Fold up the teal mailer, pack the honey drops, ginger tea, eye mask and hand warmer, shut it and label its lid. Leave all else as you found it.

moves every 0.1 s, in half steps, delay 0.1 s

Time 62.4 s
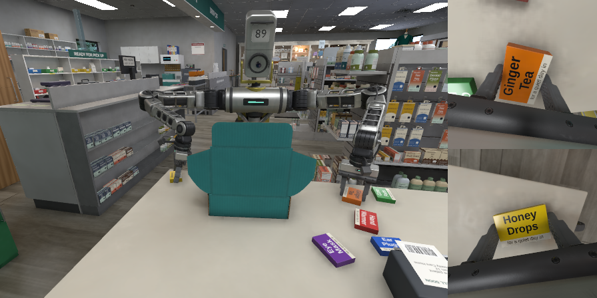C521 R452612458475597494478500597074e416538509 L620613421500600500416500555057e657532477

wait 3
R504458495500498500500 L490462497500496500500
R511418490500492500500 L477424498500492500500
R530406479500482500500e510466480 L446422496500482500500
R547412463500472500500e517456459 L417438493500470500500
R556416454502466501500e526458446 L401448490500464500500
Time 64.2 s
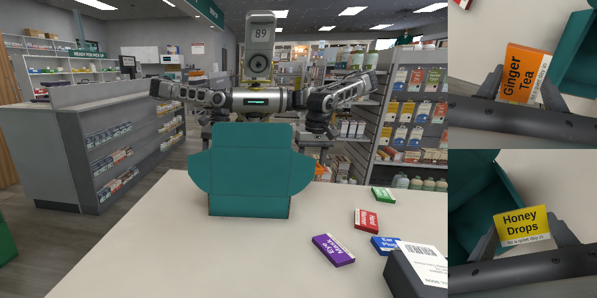C521 R502582420492597476405500531074e448524470 L578582417501600500400501505057e633516461

R566554445498460499500
R541576466498474499500
R516592485498488499500
R503590495
R498576499
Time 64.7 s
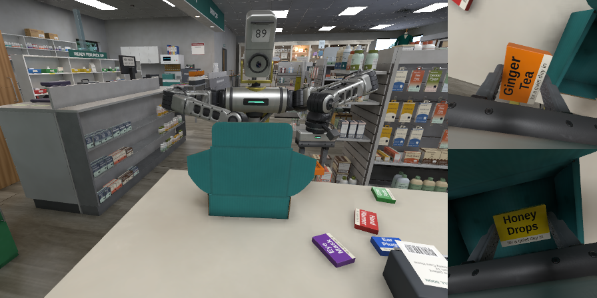C521 R514601410498597475400500505074e457535463 L577582417501600500400501505057e633516461

R497550501
R497528501500500500515
hold
hold
R500500500
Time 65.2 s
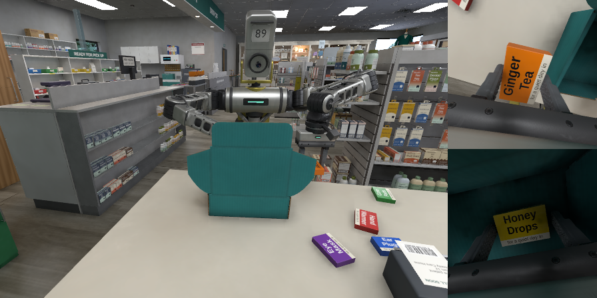C521 R514611410499597474400500505089e457539463 L578582417501600500400501505057e633516461

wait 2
R500456500
R499410502 L492502498
R492396503e488442512 L452506493e459496480
R480408506 L408512483e422498465
R449436513503502499500 L384516478e399506460
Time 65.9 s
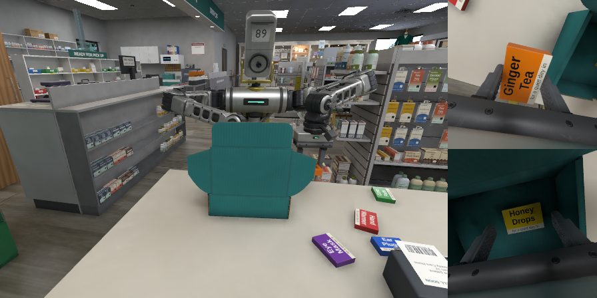C521 R513593410498597474400500505089e454528465 L570583416500600500400500505057e624515457

R420464524505500498500 L382518479e395516465
R402480528507500499500 L385522480e395522474
R397484530506500501500 L398530482499500502500e400528481
R396486532506500501500 L434560486
R401486530507500499500 L469586492
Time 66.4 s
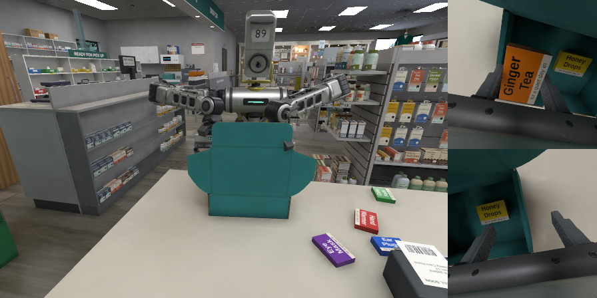C521 R492585417499598478400500505089e438526476 L542589411501600500400501505057e601520451

R420490524506500501500 L491594496
R443494517 L498584499
R469496509502500501500 L500556500e495526497
L500530500500500500514e494512499
Le497502501
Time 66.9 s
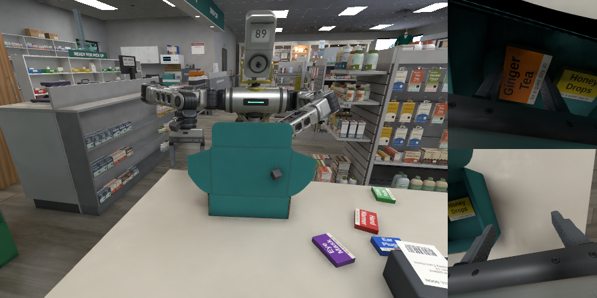C521 R472582422499598482400500505089e427528488 L538611410500600500400500505057e594533448

hold
hold
hold
L501502498
hold
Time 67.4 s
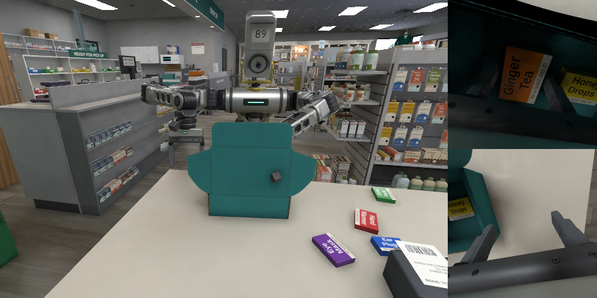C521 R473582422499598482400500505089e428528488 L538612409500600500400500505071e594533448

hold
hold
L500450500
L502402501
L512390503500498500500
L527408509500496500503e532444511
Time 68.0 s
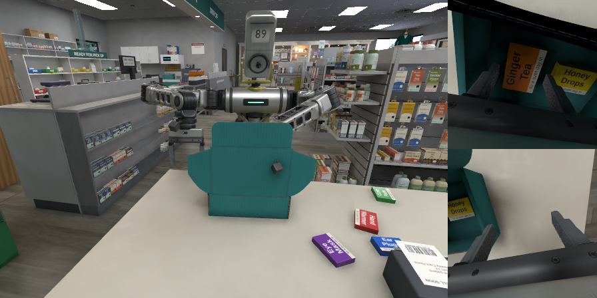C521 R473582422499598482400500505089e428528488 L539598410500600500400500505071e597525449

L563440512500490500500e565454513
L598472518500486500506e595466519
L615488520500484500500e607476527
L619492515502482501505e602486532
L617492496502478501500e589498532
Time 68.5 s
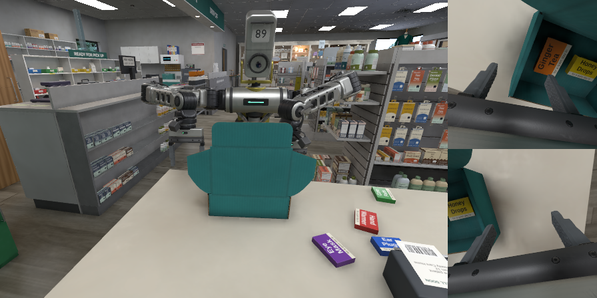C521 R473582422499598482400500505089e428528488 L558587413500600499400500495077e616517454

L614490475501474498504e568502528
L609490459501474498500e549504523
L601490447501474498504e530510512
L581490424500474500500e498514495
L560490407500474500500
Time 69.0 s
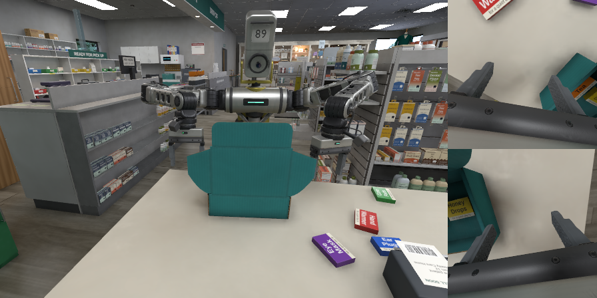C521 R473582422499598482400500505089e428528488 L589584406500600500404500472088e634517461

L541492415501478498500
L525494434501484498500
L511496463498492499500
L501498489498498499503
L498500499
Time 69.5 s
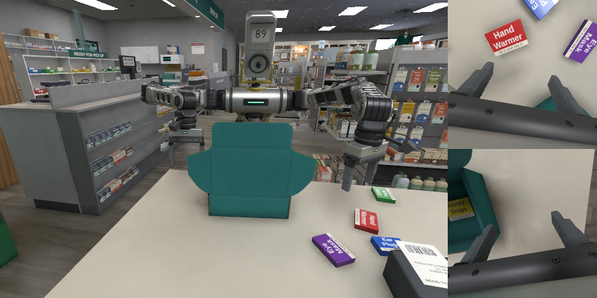C521 R473582422499598482400500505089e428528488 L600582387500600501411500455088e624523455

hold
hold
hold
B501500499
L500500500 B510500491
B525500478
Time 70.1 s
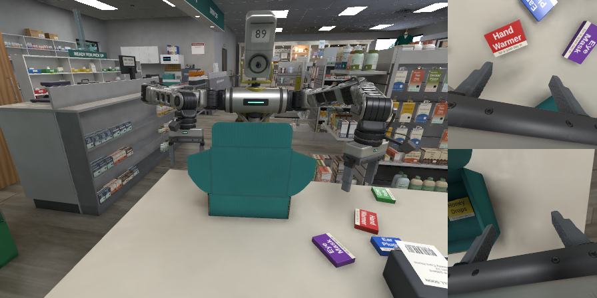C521 R472582422499598482400500505089e427528488 L599581386500600500411500455091e623523452

B539499465
R497504496 L495504496 B545498460
B541498463
B529499473
B512500488
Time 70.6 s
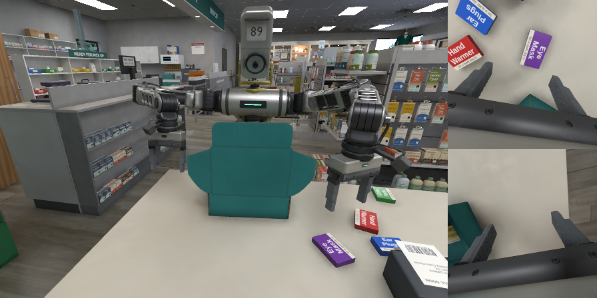C521 R454582412497598483402500518089e418528483 L575582359500600500406500467091e607523422

R504496502 L505498503
hold
R500500500
L498500499
hold
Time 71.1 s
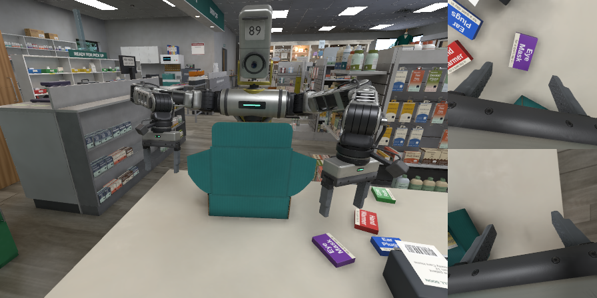C521 R454582412497598482402500519089e418528483 L574582358500600500405500468091e607523422

hold
hold
L502542501500502500500
L502586501500504500497
L504602502500504500500
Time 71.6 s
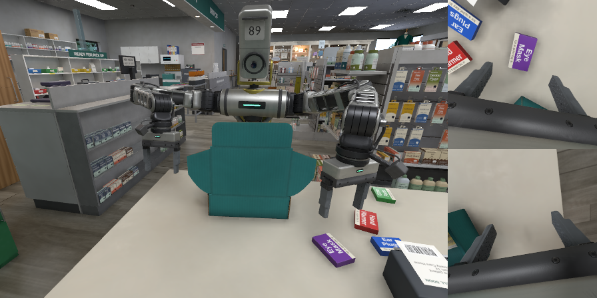C521 R453582412497598482402500519089e418528483 L574585358500600500405500469091e608524422

L504594502499504502497
L501580503e496534494
L500564500500500500497
L498544499
L500528500
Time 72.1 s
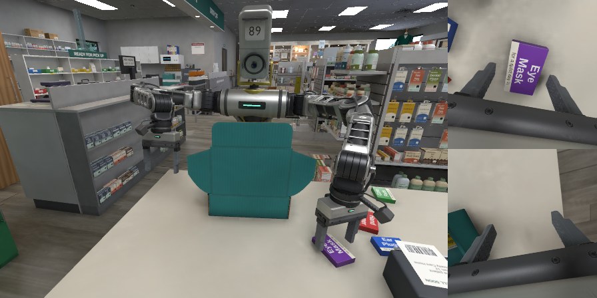C521 R453582412497598483402500519089e418528483 L575610359500600500404500471082e607536420

L500514500
hold
hold
L500498500500500500497
hold
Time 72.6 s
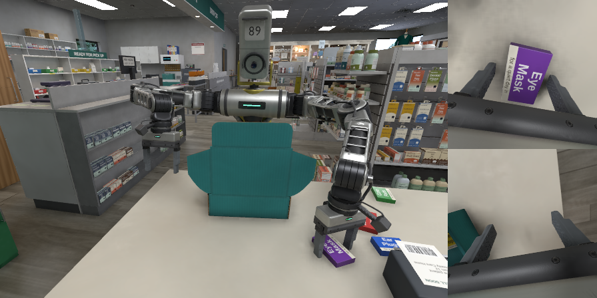C521 R453582412497598483402500519089e418528483 L575613359500600500404500471081e607538420

L500500500500500500497
hold
L502500501500500500497
hold
L500500500500500500497
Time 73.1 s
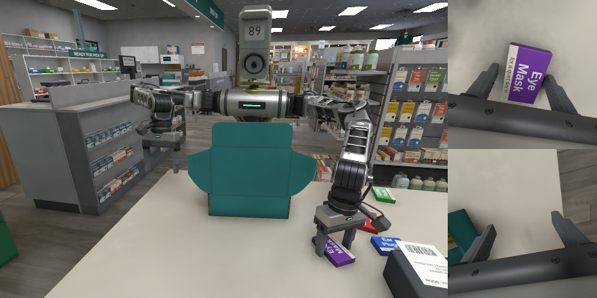C521 R453582412497598483402500519089e418528483 L575613359500600500404500471073e607537420

hold
L500500500500500500497
L500500500
L500500500500500500497
hold
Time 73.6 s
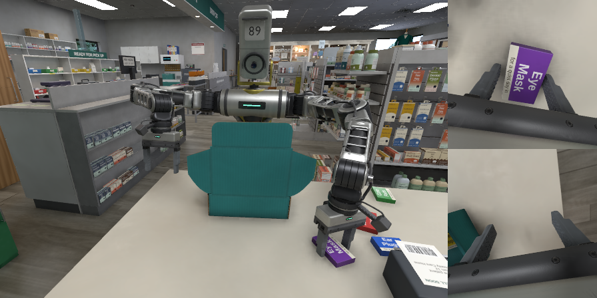C521 R453582412497598483402500519089e418528483 L575613359500600500404500471064e607537420

L500500500500500500497
hold
L500500500500500500497
hold
L500500500500500500497
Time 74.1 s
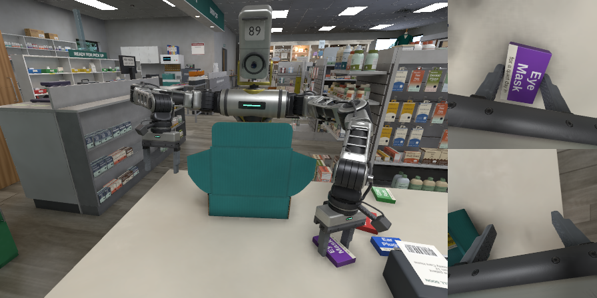C521 R453582412497598483402500519089e418528483 L575613359500600500404500471058e607537420

hold
L500500500500500500497
hold
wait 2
L508456502
L520412505500502500500
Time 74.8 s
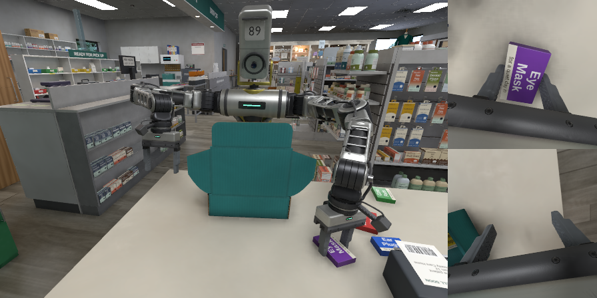C521 R453582411497598483402500519089e418528483 L575609359500600500404500471054e608536420

L545398513e549442519
L566408520500504500500e565444531
L580412523500504500500e568452535
L584412525500504500500
L584412525500504500500
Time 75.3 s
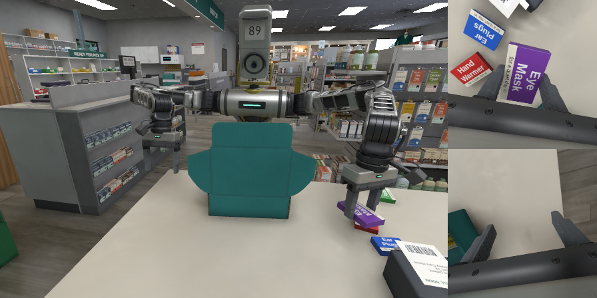C521 R453582412497598483402500519089e418528483 L593583364500600499403499474054e626522429

L582412524503504499500
L582412524503504499500
L576414527500506500500e537472538
L542426547500508500500
L501440567501512498500
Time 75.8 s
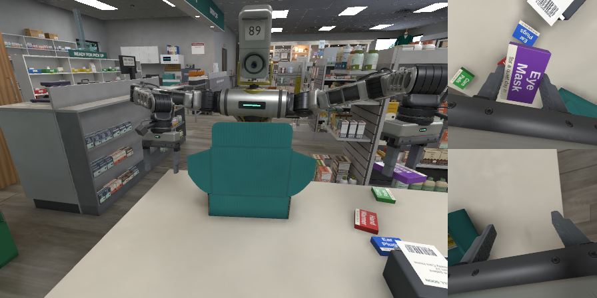C521 R454582412497598483402500519089e418528483 L613560373499600500402499480054e638515440

L467452582501516498500
L446460594500518500500
L438462601502518501500e526490534
L434466599502518501500e514484527
L426490580503516499500e500486509
